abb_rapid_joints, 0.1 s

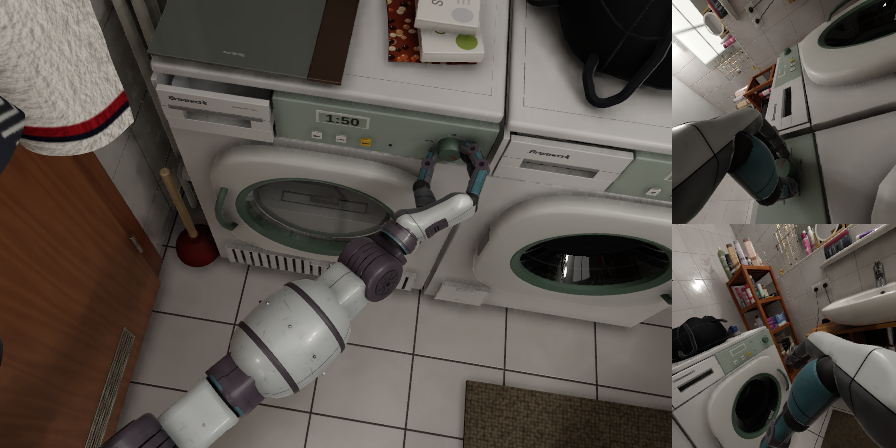R joints 20 7 -12 117 9 -34 55, 674 -45 773, 51 68 -52, 86 -45 24, 119, tips 21 -14 152, 30 130 154, 6 130 155. L joints 36 14 5 83 33 12 -94, 842 469 759, 70 72 0, -67 65 -35, 33, tips 21 -28 153, 30 -81 154, 5 -82 154. Torso joints 419. Camera 341 161 1626, 27 33 -90, 81 -58 3
T_ROB_R: MoveAbsJ [20.4,6.8,-12.0,117.4,8.7,-33.8,54.6], vmax, fine, tool0;
T_ROB_R: g_MoveTo 119.0;
T_ROB_R: Set_thumb [21.3,-13.6,151.9];
T_ROB_R: Set_index [29.9,129.6,153.6];
T_ROB_R: Set_middle [5.8,130.3,154.5];
T_ROB_L: MoveAbsJ [35.6,14.2,4.9,82.8,33.3,12.1,-93.8], vmax, fine, tool0;
T_ROB_L: g_MoveTo 33.4;
T_ROB_L: Set_thumb [21.1,-27.8,153.4];
T_ROB_L: Set_index [29.5,-81.1,154.1];
T_ROB_L: Set_middle [5.2,-82.3,154.1];
Set_torso [419.2];

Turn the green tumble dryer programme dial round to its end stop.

T_ROB_R: MoveAbsJ [20.5,6.8,-12.0,117.3,8.7,-33.8,54.6], vmax, fine, tool0;
T_ROB_R: Set_thumb [21.2,-13.5,151.9];
T_ROB_R: Set_index [30.0,129.5,153.6];
T_ROB_R: Set_middle [5.7,130.2,154.5];
T_ROB_L: MoveAbsJ [36.1,10.7,10.2,88.4,23.3,-8.7,-105.4], vmax, fine, tool0;
T_ROB_L: g_MoveTo 18.8;
T_ROB_L: Set_thumb [23.0,-52.0,147.8];
T_ROB_L: Set_index [29.1,-67.8,150.7];
T_ROB_L: Set_middle [5.7,-74.9,151.9];
